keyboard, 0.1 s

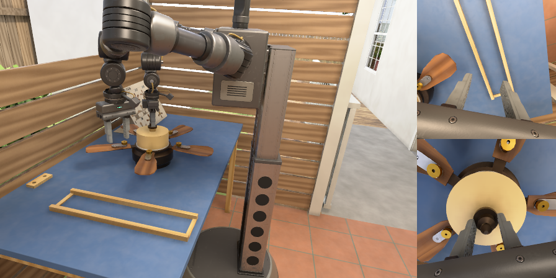R -242 468 1276, 0 100 0, 29 0 -96, 37. L -277 370 859, 0 100 0, -71 0 -70, 48. Base. Camera 1436, 2 39 92, 100 -6 0

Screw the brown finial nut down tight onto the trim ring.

R> q13
